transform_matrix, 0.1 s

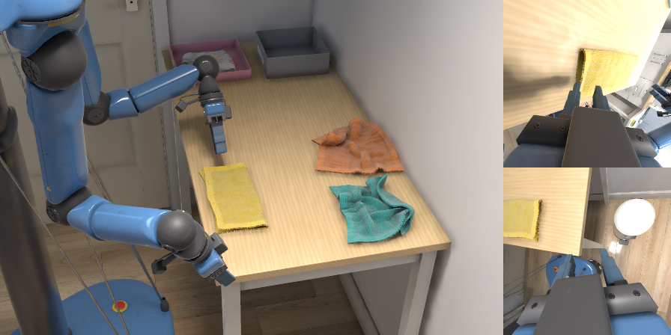R 348 -334 80, 41 32 -86, 30 -93 -21, 50. L 425 132 63, 6 -60 -80, -1 -80 60, 26. Base. Camera 211 -1325 1093, 16 79 -60, 98 -20 0
right matrix: 0.863 0.300 0.406 0.348 0.172 -0.931 0.322 -0.334 0.475 -0.208 -0.855 0.080; gripper: 0.050
left matrix: 0.998 -0.011 0.056 0.425 0.025 -0.798 -0.602 0.132 0.051 0.602 -0.797 0.063; gripper: 0.026
base: 0.000 0.000 0.000

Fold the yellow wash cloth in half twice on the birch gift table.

left matrix: 0.998 -0.011 0.055 0.425 0.025 -0.798 -0.602 0.133 0.050 0.602 -0.797 0.079
